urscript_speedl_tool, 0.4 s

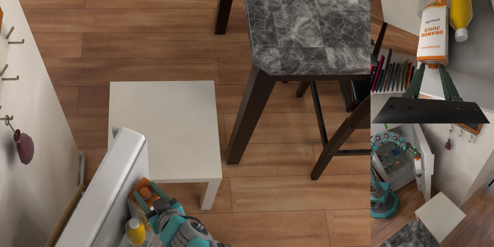R -43 1097 363, -43 58 69, -85 0 -53, 37. Camera 2118, 5 89 45, 100 -5 0

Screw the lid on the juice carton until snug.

speedl(in_tool([0.000, 0.000, 0.000, -0.57, -0.01, -0.40]), a=5)
rq_move(137)
